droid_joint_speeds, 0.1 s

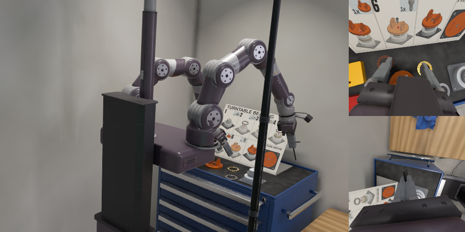R joints 20 16 30 94 0 17 -128, 499 -347 216, 35 -12 -93, -90 -32 -30, 4. L joints -19 38 38 85 0 -17 0, 545 25 77, 55 -19 -81, -32 -95 0, 78. Torso joints 914. Base. Camera -1048 -1006 701, 73 64 -24, 67 -74 6

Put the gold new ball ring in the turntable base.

[0.00, 0.00, 0.00, 0.00, 0.00, 0.00, 0.00, 1.00, -0.36, 0.09, 0.00, -0.08, -0.22, -0.05, 0.22, 0.17, 0.000, 0.000, 0.000, 0.00]
